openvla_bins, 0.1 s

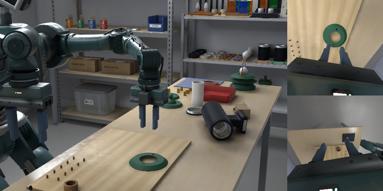R -261 91 889, 0 96 26, -97 -6 24, 61. L 17 92 1240, 0 96 27, 91 11 -39, 31. Base. Camera 1311, -1 -96 -27

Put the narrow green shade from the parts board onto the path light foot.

128 128 128 128 128 128 141 128 144 132 128 127 128 71 128 128 128
